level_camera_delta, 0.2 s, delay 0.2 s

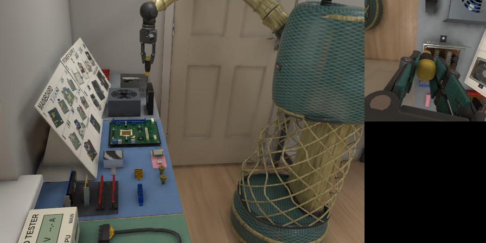R -143 436 1535, 1 100 -1, -100 1 3, 29. Base. Camera 638, 3 45 89, 100 -7 0

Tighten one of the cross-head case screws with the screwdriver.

R499506496502606500473 B500500500
